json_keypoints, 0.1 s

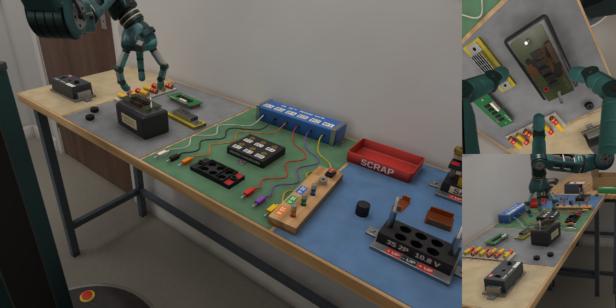R 86 404 936, -1 0 -100, -100 2 1, 88, tips 0 -52 153, 45 26 153, -45 26 153. Base. Camera 567 -496 1272, -21 85 -49, 97 25 2
{"arm": {"points": [86.9, 404.2, 1056.3, 140.2, 403.4, 936.0, 32.4, 405.1, 936.6], "thumb": [0.0, -52.4, 152.7], "index": [44.9, 25.9, 152.6], "middle": [-45.4, 26.2, 152.6]}, "base": [0.0, 0.0, 0.000]}

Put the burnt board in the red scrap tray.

{"arm": {"points": [86.2, 402.3, 1033.2, 139.8, 401.4, 912.9, 31.4, 403.2, 913.4], "thumb": [0.0, -52.7, 152.7], "index": [45.1, 26.3, 152.6], "middle": [-45.9, 26.2, 152.6]}, "base": [-0.1, 0.0, 0.000]}
